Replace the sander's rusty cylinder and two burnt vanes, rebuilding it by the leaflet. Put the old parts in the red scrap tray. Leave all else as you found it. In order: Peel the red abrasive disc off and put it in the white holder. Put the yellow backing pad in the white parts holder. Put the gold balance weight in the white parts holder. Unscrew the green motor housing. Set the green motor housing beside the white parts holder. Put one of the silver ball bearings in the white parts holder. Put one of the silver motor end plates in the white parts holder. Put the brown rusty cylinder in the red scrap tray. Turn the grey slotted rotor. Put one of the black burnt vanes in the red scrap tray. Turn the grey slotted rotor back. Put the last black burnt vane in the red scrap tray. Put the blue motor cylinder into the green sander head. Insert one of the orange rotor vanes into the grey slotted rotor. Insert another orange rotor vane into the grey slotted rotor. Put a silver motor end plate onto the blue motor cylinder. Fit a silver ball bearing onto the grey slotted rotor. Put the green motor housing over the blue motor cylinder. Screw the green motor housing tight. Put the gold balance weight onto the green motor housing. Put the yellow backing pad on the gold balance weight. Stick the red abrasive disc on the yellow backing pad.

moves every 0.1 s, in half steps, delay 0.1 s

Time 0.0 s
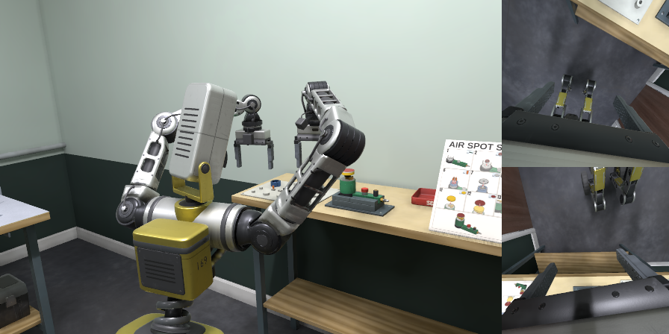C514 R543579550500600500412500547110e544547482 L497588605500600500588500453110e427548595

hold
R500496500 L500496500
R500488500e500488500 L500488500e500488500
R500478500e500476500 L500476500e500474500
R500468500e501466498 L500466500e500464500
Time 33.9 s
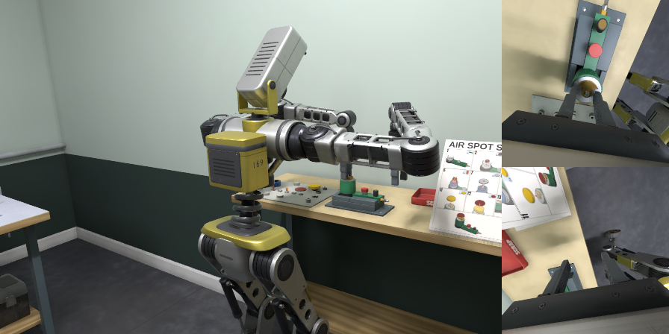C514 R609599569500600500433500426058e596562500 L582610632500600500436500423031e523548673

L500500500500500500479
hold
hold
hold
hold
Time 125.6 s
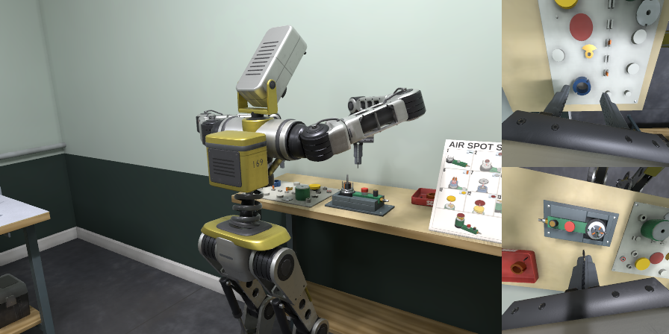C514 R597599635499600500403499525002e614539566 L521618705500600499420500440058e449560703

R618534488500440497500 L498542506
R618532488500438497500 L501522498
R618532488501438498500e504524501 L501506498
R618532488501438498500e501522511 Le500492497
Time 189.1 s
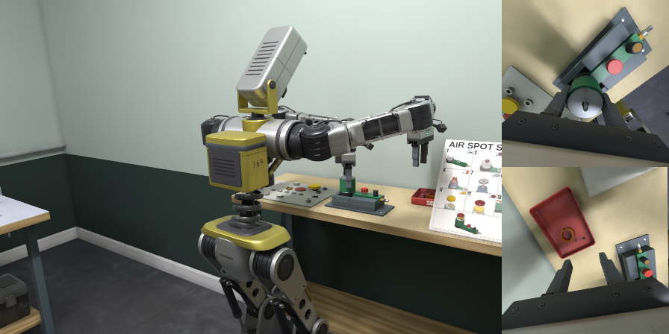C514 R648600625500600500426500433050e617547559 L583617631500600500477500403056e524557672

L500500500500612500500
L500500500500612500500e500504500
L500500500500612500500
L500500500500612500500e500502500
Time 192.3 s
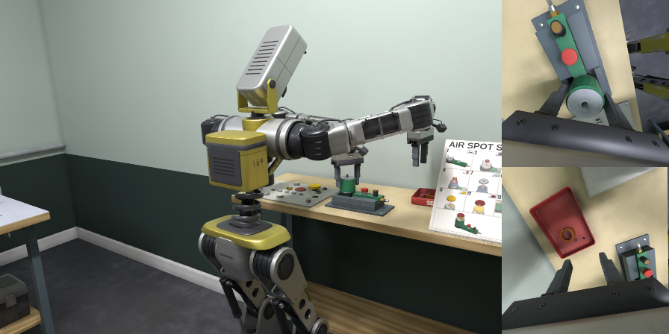C514 R648600625500600500426500433050e617546559 L583618631500600500407500462066e524557672

L498500499500386500500e501496498
L500500500500386500500
L500500500500386500500e501494498
L500500500500386500500
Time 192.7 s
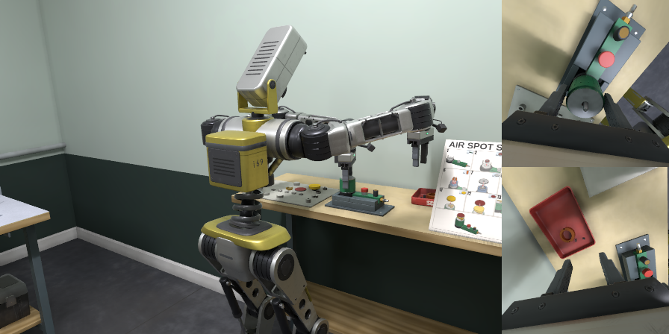C514 R648600624500600500426500433050e617546559 L583618631500600500470500404066e524557672

L500500500500386500500e501494498
L500500500500386500500
L500498500500386500500e496490502
L500500500500384500500
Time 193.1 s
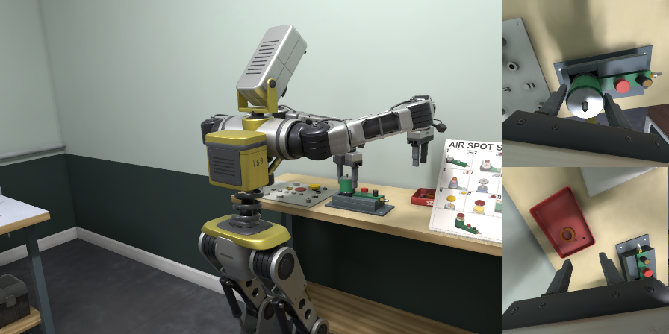C514 R648600625500600500426500433050e617546559 L583618631500600500555500416066e524556672

L500500500500384500500
L500500500501386498500e501492498
L500500500501386498500
L500500500500388500500
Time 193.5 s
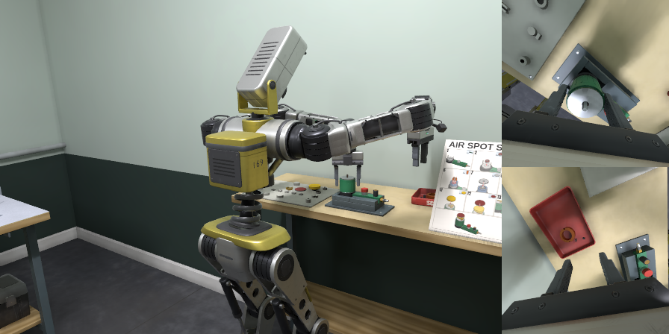C514 R648600625500600500426500433050e617546559 L583618631500600500599500489066e524554672

L500500500498402499500e501492498
L500500500498424499482
L499500502500458500500
L500500500500486500500
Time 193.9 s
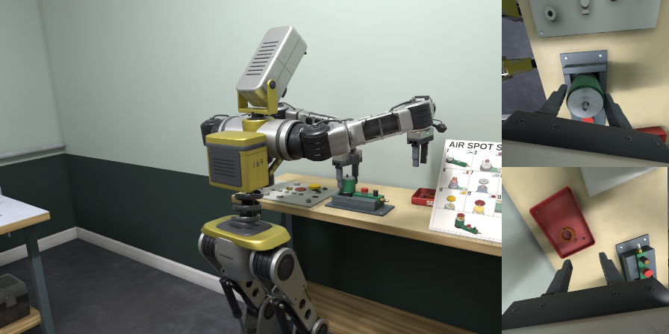C514 R648600625500600500426500433050e617546559 L583618631500600500581500559066e524552672

hold
hold
hold
L500500500500532500500
L500500500500568500500
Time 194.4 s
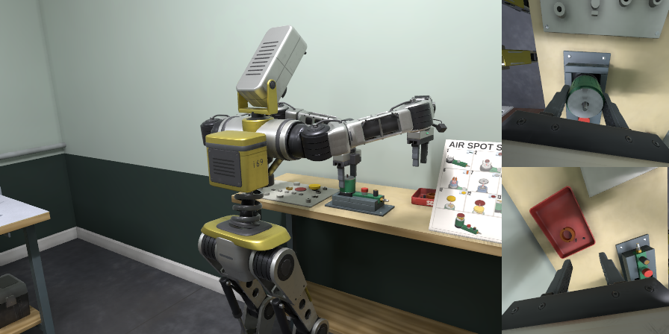C514 R648600625500600500426500433050e617546559 L583618631500600500577500564057e524552672

L500500500500592500500e500502500
L500500500500606500500
L500500500500612500500
L500500500500614500500e499504502
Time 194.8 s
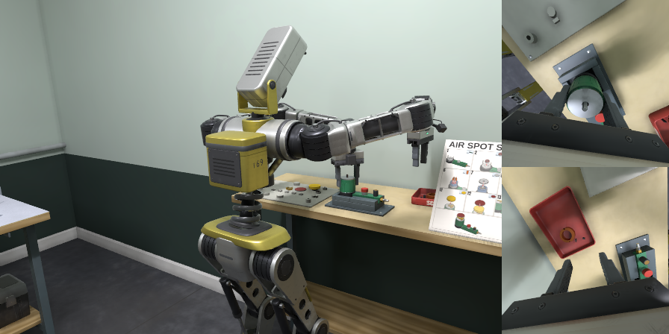C514 R648600624500600500426500433050e617546559 L583618631500600500600500504057e524554672

L500500500500614500500
L500500500500616500500
L500500500500616500500e499504502
L500500500500614500500
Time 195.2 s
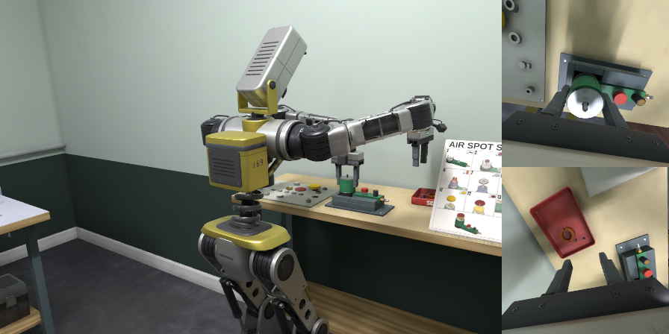C514 R648600625500600500426500433050e617546559 L583618631500600500566500425057e524555672

L500500500500614500500
L500500500500614500500e500502500
L500500500500616500500
L500500500500616500500
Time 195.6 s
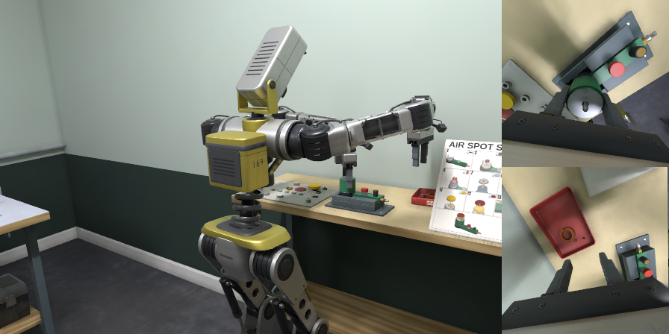C514 R648600625500600500426500433050e617546559 L583618631500600500485500401057e524556672

L500500500500614500500e500500500
L500500500500614500500
L500500500500614500500
L500500500500616500500
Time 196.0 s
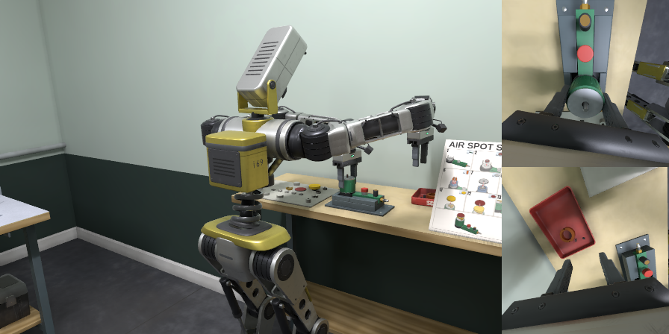C514 R648600624500600500426500433050e617546559 L583618631500600500414500449057e524557672

L500500500500616500500e500498500
L500500500500614500500
L500500500500614500500
L500500500500614500500
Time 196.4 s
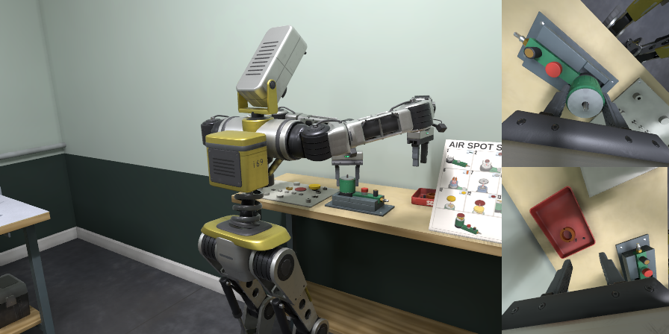C514 R648600625500600500426500433050e617546559 L583618631500600500406500534057e524558672

L500500500500616500500e500500500
L500500500500616500500
L500500500500614500500
L500500500502612501500
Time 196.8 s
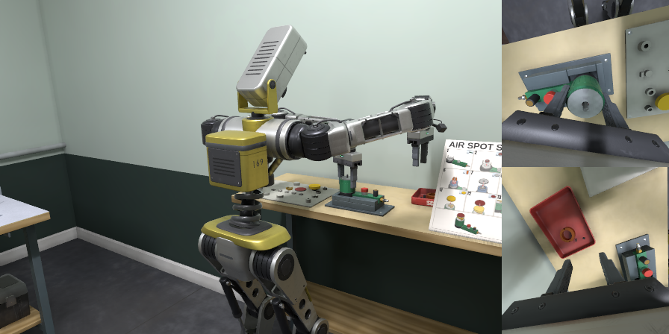C514 R648600625500600500426500433050e617546559 L583618631500600500467500594057e524559673

Re500502500 L500500500500598500500e501496498
L500500500500578500510
L500500500502544501509
L500500500500514500500
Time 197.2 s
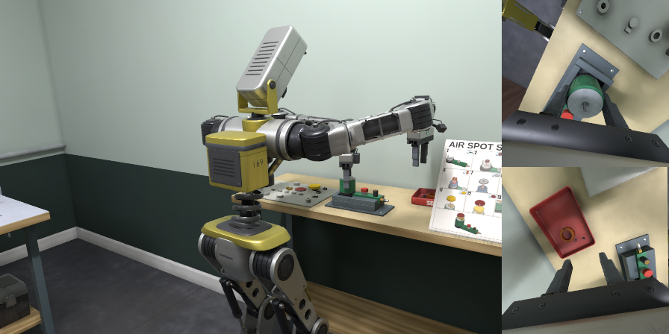C514 R648600624500600500426500433050e617546559 L583618631500600500539500592066e524559672

hold
L500500500500494500500
L500500500500468500500
L500500500500436500500
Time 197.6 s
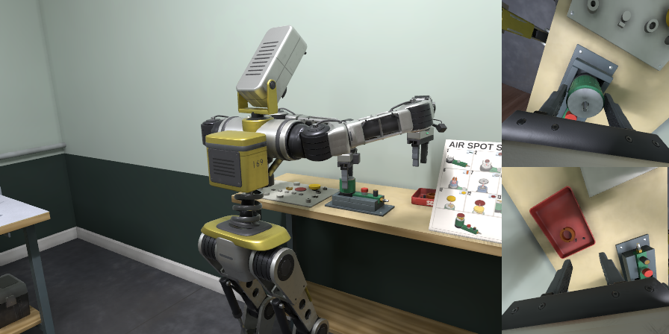C514 R648600625500600500426500433050e617546559 L583618631500600500543500590066e524559672

L500500500500410500500
L500500500500394500500e501496498
L500500500500388500500
L500500500500386500500e501494498
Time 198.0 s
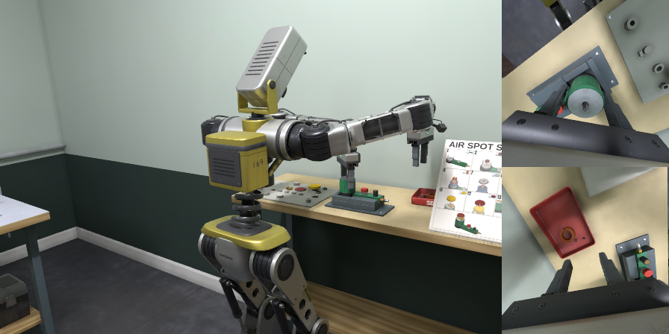C514 R648600625500600500426500433050e617546559 L583618631500600500481500598066e524559672

L500500500500384500500
L500500500500384500500
L498500499500386500500e501492498
L500500500500386500500
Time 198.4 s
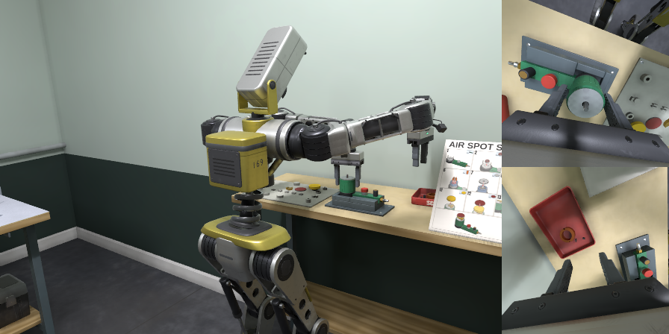C514 R648600624500600500426500433050e617546559 L583618631500600500412500547066e524559672

L500500500500386500500
L500500500500386500500
L500500500500386500500e503492497
L500500500500386500500
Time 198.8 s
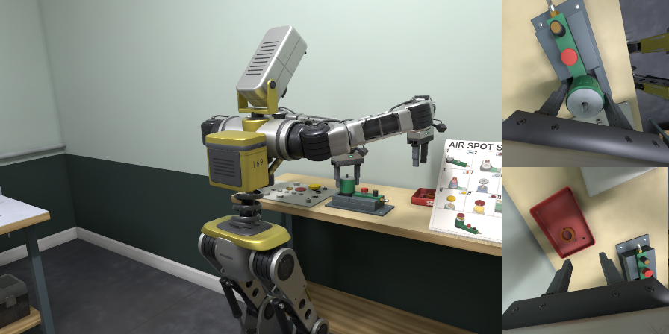C514 R648600625500600500426500433050e617546559 L583618631500600500407500463066e524558672

L500500500500384500500
L500500500500384500500
L500500500500386500500e501496498
L500500500500386500500
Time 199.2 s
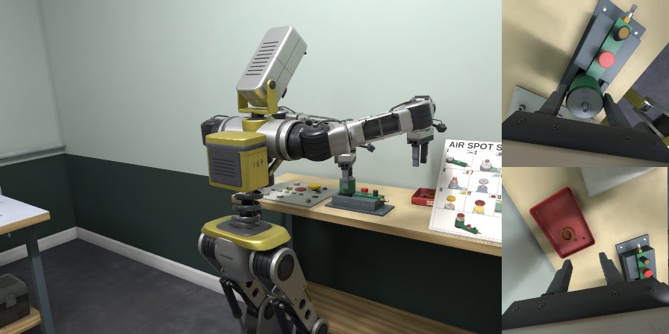C514 R648600625500600500426500433050e617546559 L583618631500600500470500405066e524557672

L500500500500386500500e496492502
L500500500498386499500
L500498500500386500500
L500500500500386500500e501494498
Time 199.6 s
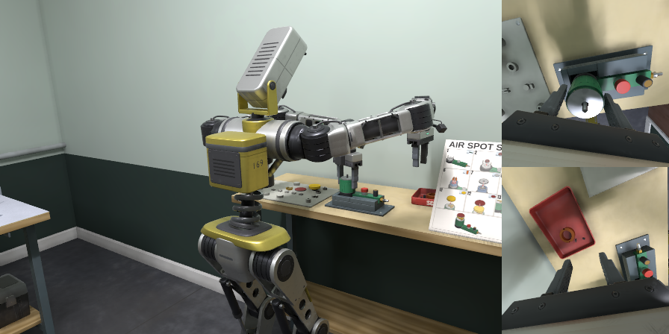C514 R648600624500600500426500433050e617547559 L583618631500600500554500416066e524556672

L500502500500386500500
L500500500500386500500e501492498
L500500500500384500500
L500500500501388498500e497490500
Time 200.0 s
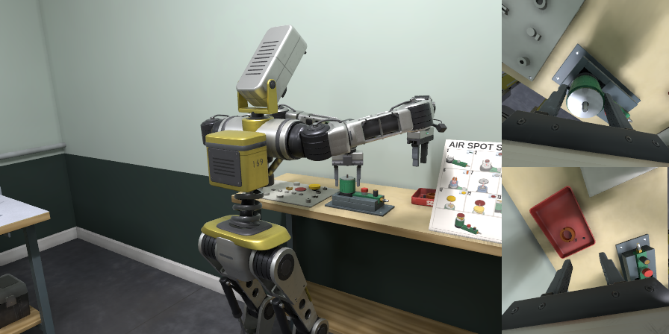C514 R648600625500600500426500433050e617546559 L583618631499600500599501488066e524554672

L500500500501404498500
L500498500500424500482
L500500500498456499500
L499500502500484500500
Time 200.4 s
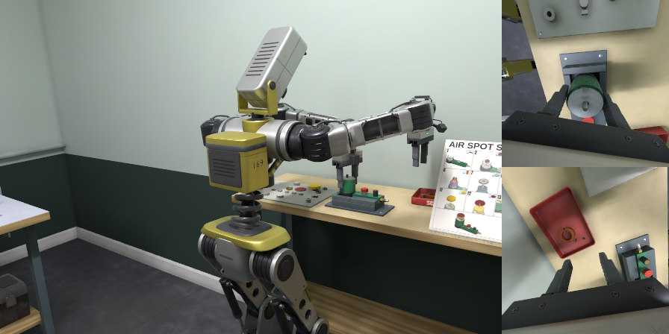C514 R648600624500600500426500433050e617547559 L583618631500600500581500558056e524553671

L500502500500498500500
hold
hold
L500502500500532500500
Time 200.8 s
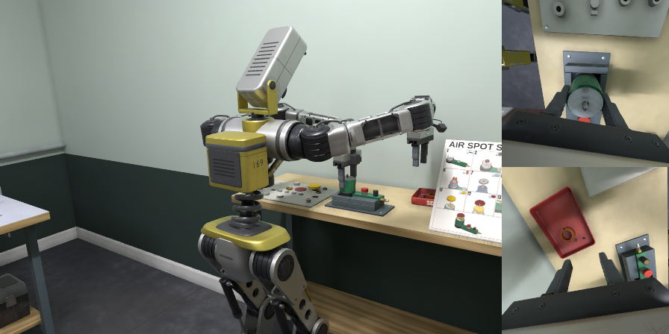C514 R648600625500600500426500433050e617547559 L583618631500600500577500564057e524553671

L499502502500568500500e497498503
L499502502500592500500
L500502500500606500500
L500502500499614502500
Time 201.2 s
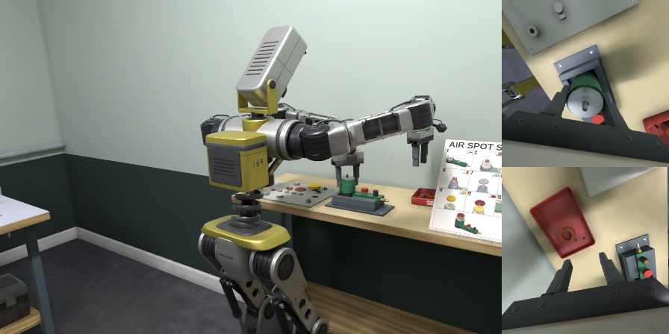C514 R648600624500600500426500433050e617546559 L583618631500600500599500514057e524553672

L500502500499616502500e499506502
L500502500500616500500
L500502500500614500500
L500502500499614502500e500502500
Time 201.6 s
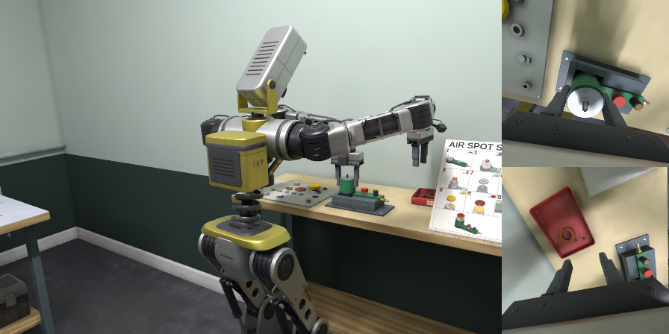C514 R648600625500600500426500433050e617546559 L583618631500600500574500433057e524555672

L500502500500616500500
L500502500502616501500
L500502500502614501500
L500502500502614501500e501506498
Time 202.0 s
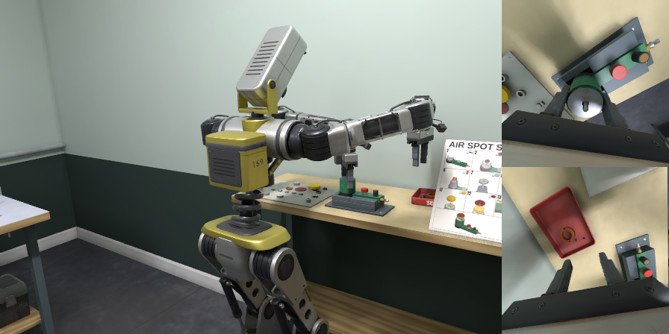C514 R648600625500600500426500433050e617546559 L583618631500600500495500400057e524556672

L500502500502614501500
L500502500502614501500e504498495
L500502500502616501500
L500502500502616501500
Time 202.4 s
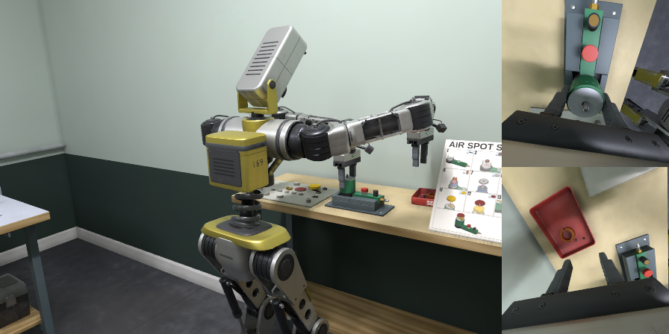C514 R648600625500600500426500433050e617546559 L583618631500600500420500440057e524557672

L500502500502614501500
L498502499500614500500e501498498
L498502499500616500500
L498502499501616498500
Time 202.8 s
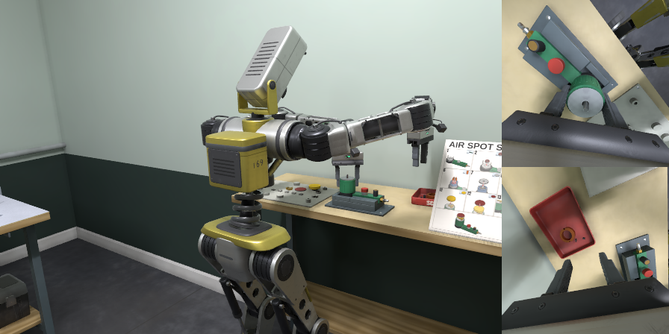C514 R648600624500600500426500433050e617546559 L583618631500600500403500524057e524558672

L498502499500614500500
L500502500500614500500e500502500
L498502499500616500500
L498502499500616500500
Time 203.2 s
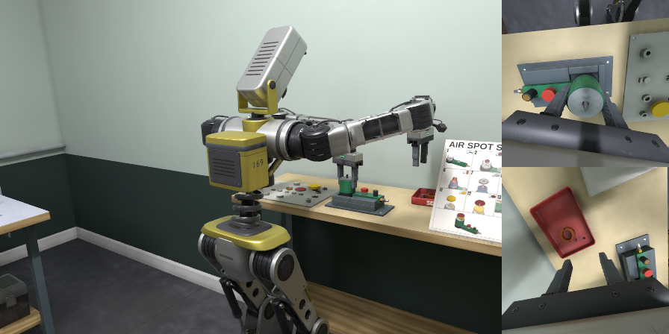C514 R648600625500600500426500433050e617546559 L583618631500600500457500590057e524559672

L498502499500612500500e501498498
L498502499500598500500
L500502500500578500510
L500500500500544500500
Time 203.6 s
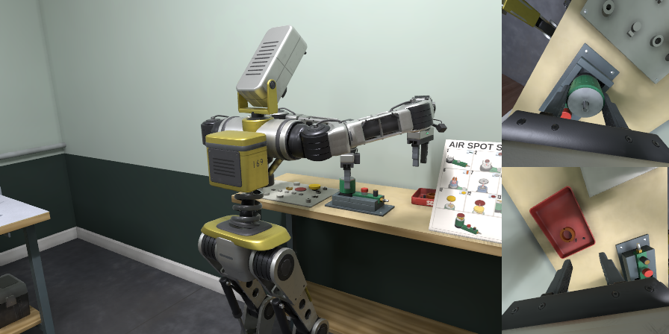C514 R648600625500600500426500433050e617546559 L583618631500600500534500594057e524559672

L500500500
hold
L500500500500494500500
L500500500500468500500
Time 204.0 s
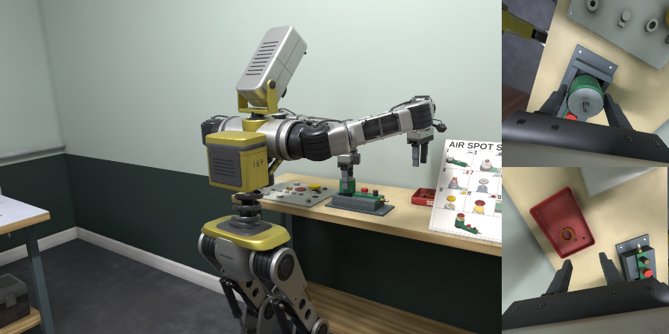C514 R648600625500600500426500433050e617546559 L583618631500600500545500590067e524559672

L500500500500438500500
L500500500500410500500e500498500
L500500500500394500500
Re500502500 L500500500501388498500e499494502
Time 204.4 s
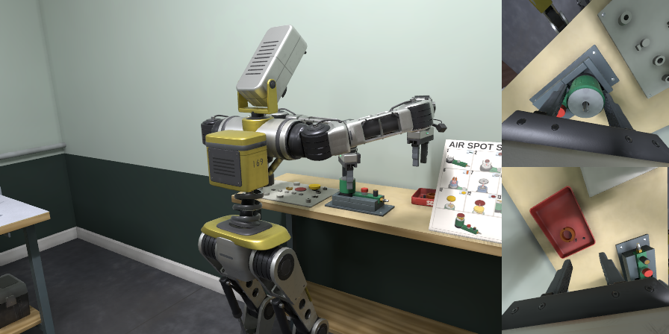C514 R648600625500600500426500433050e617546559 L583618631500600500492500600067e524559672

L500500500501386498500
L500500500500384500500
L500500500498384499500e499496502
L500500500500386500500
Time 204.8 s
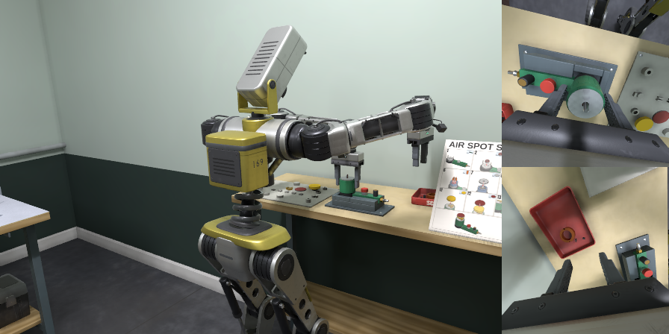C514 R648600624500600500426500433050e617546559 L583618631500600500418500557067e524559672

L500500500500386500500
L500500500500386500500e501496498
L499500502500386500500
L500498500500386500500
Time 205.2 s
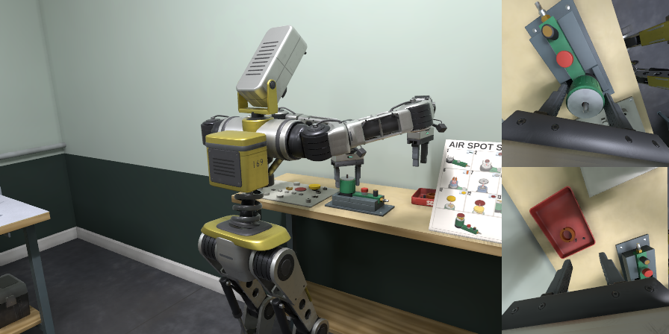C514 R648600625500600500426500433050e617546559 L583618631500600500404500474067e524558672

L500500500500386500500e501496498
L500500500500384500500
L500500500500384500500e501496498
L500502500500386500500
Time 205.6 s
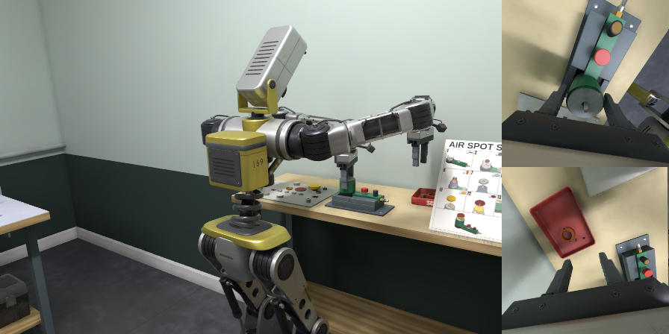C514 R648600625500600500426500433050e617546559 L583618631500600500460500409067e524557672

L500500500500386500500e501494498
L500500500500386500500
L500500500500386500500
L500500500498386499500e499492502
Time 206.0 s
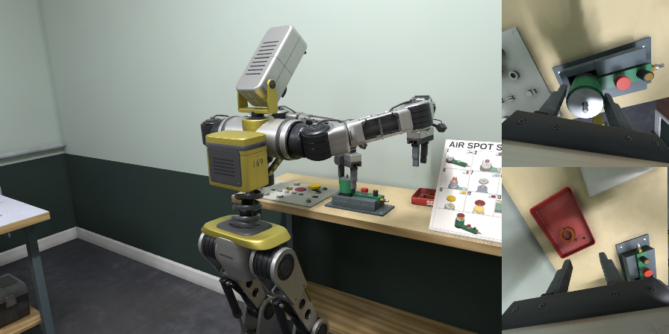C514 R648600625500600500426500433050e617546559 L583618631500600500544501410067e524556672

L500500500501386498500
L500500500500386500500
L500500500500384500500e501496498
L500500500500384500500
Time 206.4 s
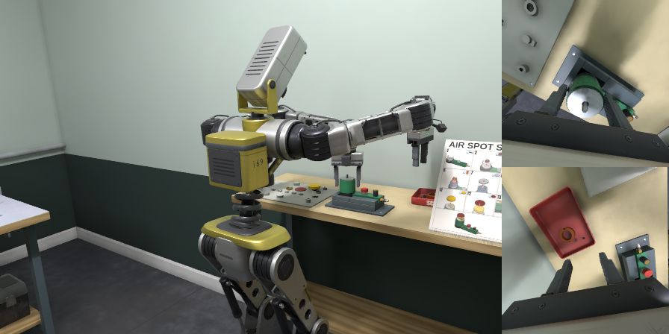C514 R648600624500600500426500433050e617546559 L583618631500600500597500477067e524555672

L498500499500388500500e497490500
L500500500500404500500
L502498501500424500481
L500500500500456500500
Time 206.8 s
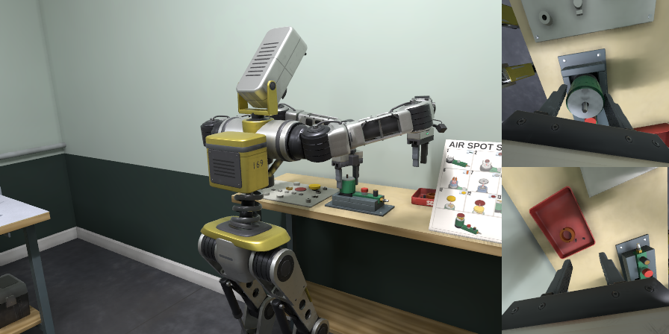C514 R648600624500600500426500433050e617547559 L583618631500600500585500553067e524554671

hold
hold
L500502500500500500500
hold
hold
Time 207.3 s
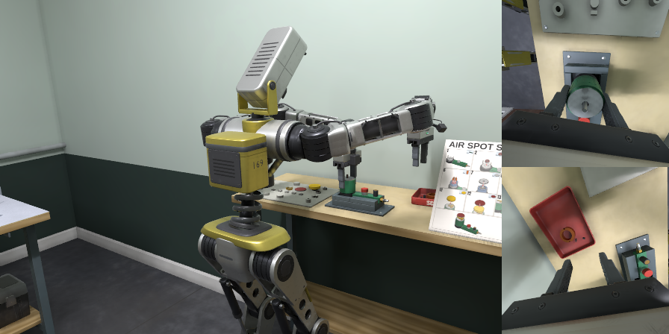C514 R648600625500600500426500433050e617547559 L583618631500600500577500563057e524554671

L500502500500532500500
L500502500500566500500
L500502500500592500500e499500502
L500502500500608500500
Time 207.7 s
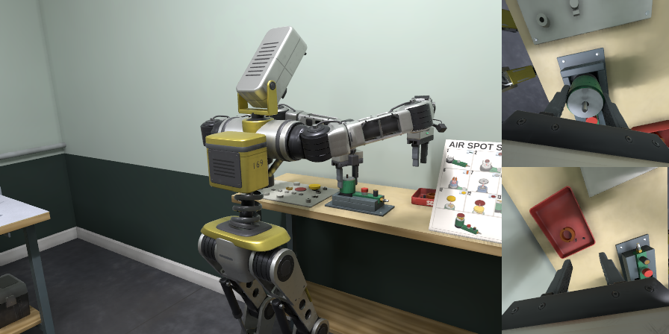C514 R648600625500600500426500433050e617547559 L583618631500600500594500535057e524554672

L500502500500614500500
L500502500500614500500
L500502500500616500500e499502502
L500502500500616500500
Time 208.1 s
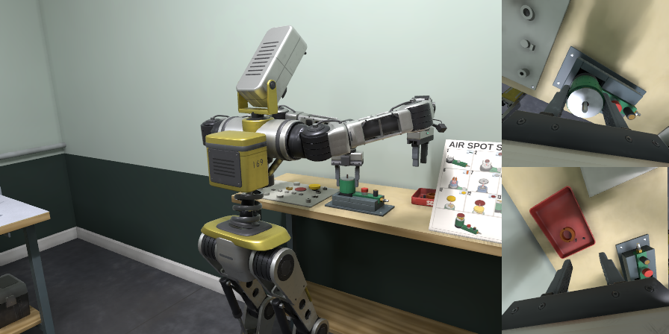C514 R648600625500600500426500433050e617546559 L583618631500600500587500451057e524556672

L500502500500614500500
L500502500500614500500
L500502500500614500500e499502502
L500502500500614500500
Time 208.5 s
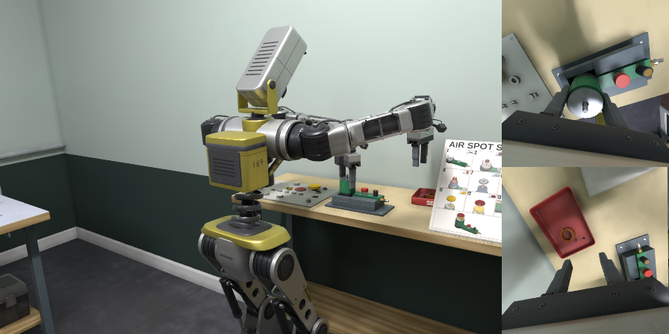C514 R648600625500600500426500433050e617546559 L583618631500600500517500401057e524557672

L500502500500616500500
L500502500500616500500e499504502
L500502500500614500500
L500502500502614501500
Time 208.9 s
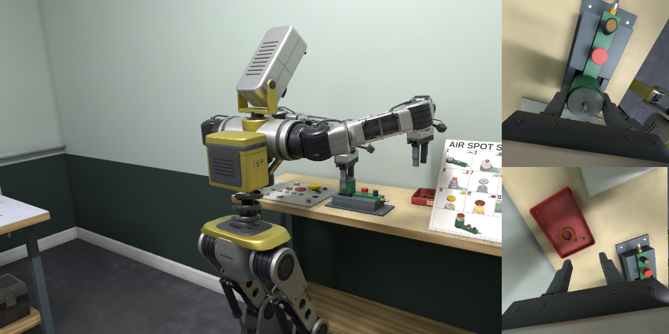C514 R648600625500600500426500433050e617546559 L583618631500600500435500424057e524557672

L500502500502614501500e503502497
L500502500500614500500
L500502500500614500500
L500502500502614501500e498498499
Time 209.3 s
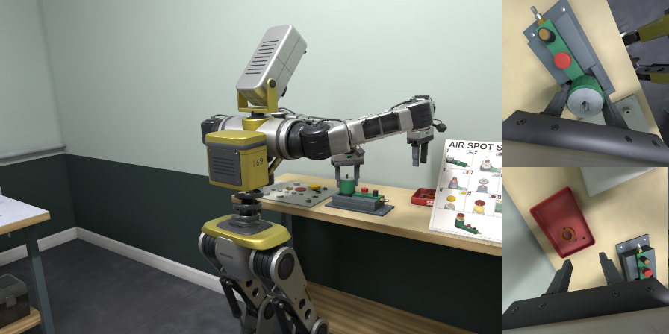C514 R648600625500600500426500433050e617546559 L583618631500600500400500502057e524558672

L500502500500616500500
L500502500500616500500
L500502500500614500500
L500502500500614500500e501498498
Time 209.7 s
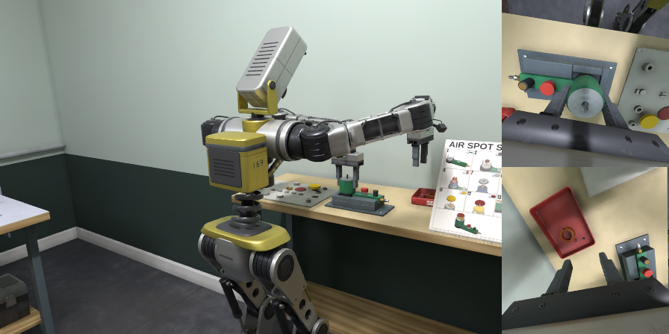C514 R648600624500600500426500433050e617547559 L583618631500600500438500578057e524559672

L500502500500614500500
L500502500500612500500
L500502500500598500500
L500502500500578500510
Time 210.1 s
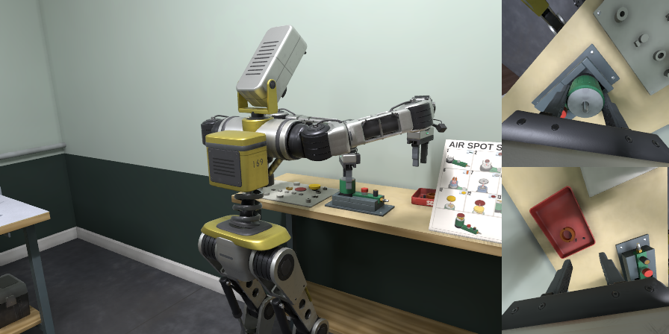C514 R648600625500600500426500433050e617546559 L583619631500600500518500598057e524559672

L500500500500544500509e500496503
L500500500
hold
L500500500500494500500
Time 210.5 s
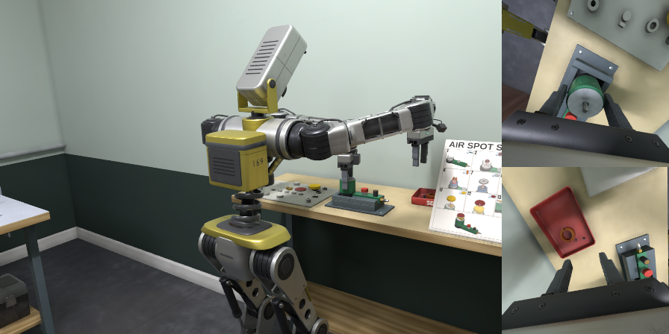C514 R648600625500600500426500433050e617546559 L583619631500600500544500590066e524559672

L500500500500470500500
L500500500501442498500
L500500500501418498500
Re498500499 L500500500500402500500e500494500
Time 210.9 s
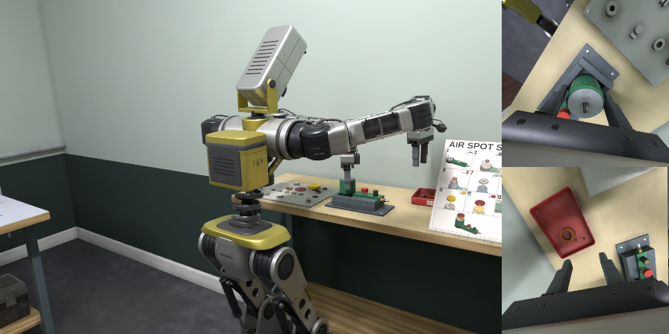C514 R648600625500600500426500433050e617546559 L583619631500600500514500599066e524559672

L500500500500394500500
L500500500500394500500
L500500500500394500500e501498498
L500500500500394500500
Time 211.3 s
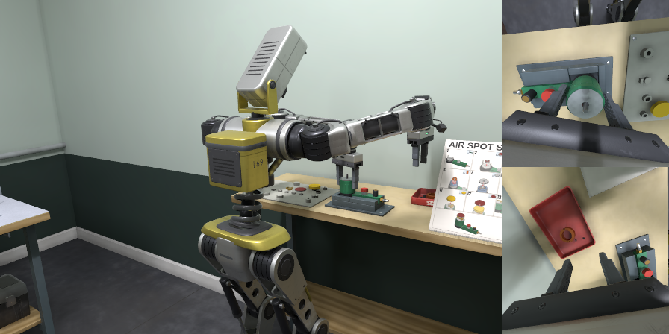C514 R648600624500600500426500433050e616546559 L583619631500600500439500579066e524559672

L500500500500394500500
Re500502500 L500500500500394500500e500494500
L500500500500394500500
L500500500500394500500
